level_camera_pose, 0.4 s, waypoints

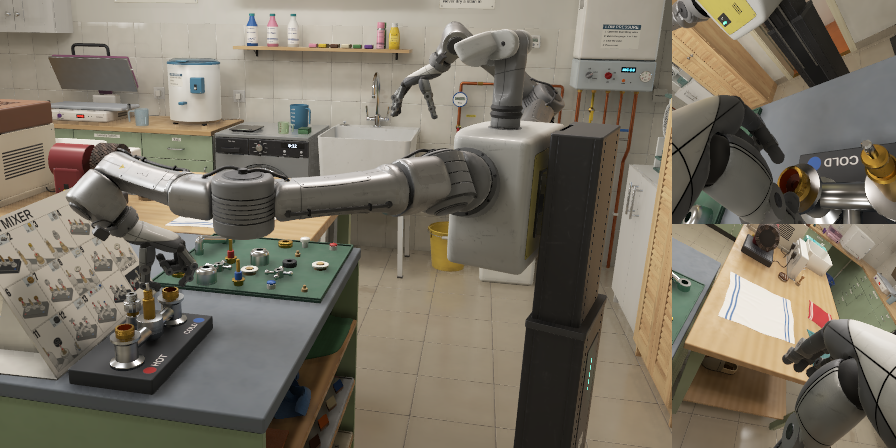R 231 226 1919, 0 100 0, -86 0 52, 104, tips 9 -10 133, 25 112 135, 7 113 135, -11 113 131. L -325 498 1221, 9 99 7, -94 11 -32, 20, tips 16 -26 122, 17 -76 124, 7 -47 80, -11 -43 71. Base. Camera 1464, 0 28 96, 100 -2 0
R558557730500600500414500552104t500500500i500500500m500500500r500500500 L419624555509599507406511468020t500500500i500500500m500500500r500500500 B500500500

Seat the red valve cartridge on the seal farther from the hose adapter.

L419608555509599507406511468019r500500499
